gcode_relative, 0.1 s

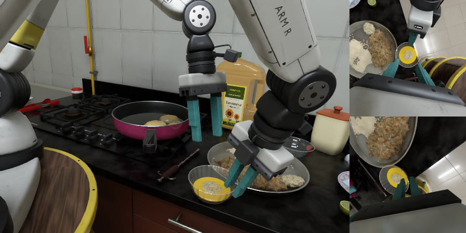R 580 -110 925, -9 31 -95, 24 -92 -32, 16. L 553 -12 1013, 7 -25 -97, -97 -25 0, 55. Camera 306 -454 1229, 32 89 -33, 94 -33 5

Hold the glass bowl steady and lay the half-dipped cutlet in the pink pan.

T1 G91 G1 X-0.3 Y2.1 Z-5.7 A0.0 B0.0 C0.0 S14.6
